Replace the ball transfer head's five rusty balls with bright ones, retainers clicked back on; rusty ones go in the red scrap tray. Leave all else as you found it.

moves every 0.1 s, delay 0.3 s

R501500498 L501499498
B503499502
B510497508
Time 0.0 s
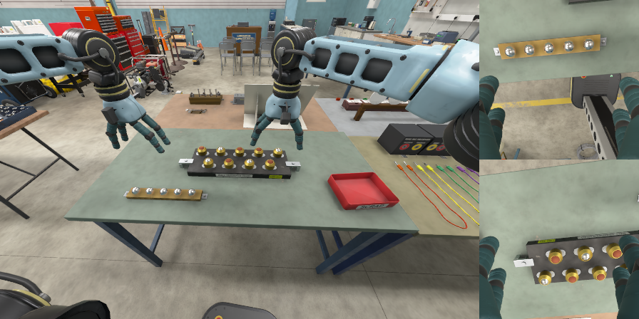C544 R527572347500600500401500512112t519434631i519566631m481566631r481434631e575523287 L430572342500600500599500488112t519566631i519434631m481434631r481566631e396517272

B520495516
R502501502 B530493523
B539491529
B546489535
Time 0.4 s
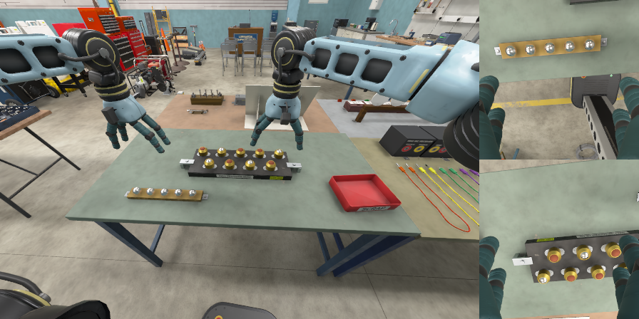C543 R527572347500600501401500512112t519434631i519566631m481566631r481434631e576523287 L430572342500600500599500488112t519566631i519434631m481434631r481566631e397518274

B551488539
B553488540
L500499498 B552489540
B550489538
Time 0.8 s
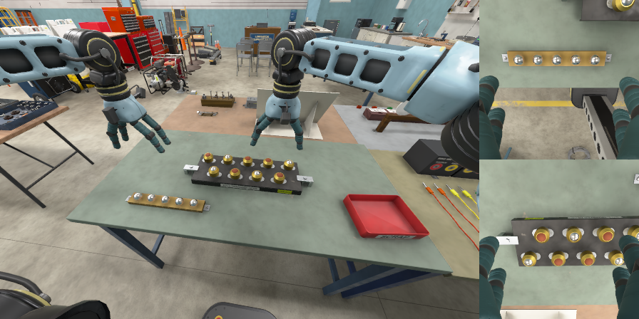C544 R527572347500600500401500512112t519434631i519566631m481566631r481434631e575523284 L430572342500600500599500488112t519566631i519434631m481434631r481566631e396517272

B546489535
B540491531
B531493525
B522495517
